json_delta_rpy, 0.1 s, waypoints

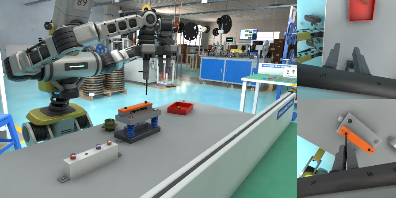R 455 87 1022, 0 0 -100, 75 -66 0, 5. L 375 310 1021, 0 0 -100, 100 -1 0, 30. Base. Camera 1032 -566 1143, -63 74 -24, 75 66 2

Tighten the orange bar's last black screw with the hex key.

{"right": {"position": {"x": -0.1, "y": 1.7, "z": -0.2}, "rotation": {"roll": 0.0, "pitch": -0.1, "yaw": 3.5}, "grip": 0.00}, "left": {"position": {"x": -0.1, "y": 0.0, "z": 0.0}, "rotation": {"roll": -0.2, "pitch": -0.2, "yaw": 0.7}}}
